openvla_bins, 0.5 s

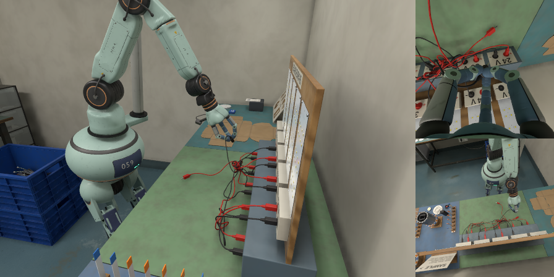R 92 -7 982, 51 77 38, 65 -63 42, 3, tips 0 -12 146, 3 2 142, -9 10 146. Base. Camera 556, -1 -92 -40

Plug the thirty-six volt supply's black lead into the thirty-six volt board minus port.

151 121 127 186 164 130 0 128 128 128 128 128 129 128 127 128 128 128 128
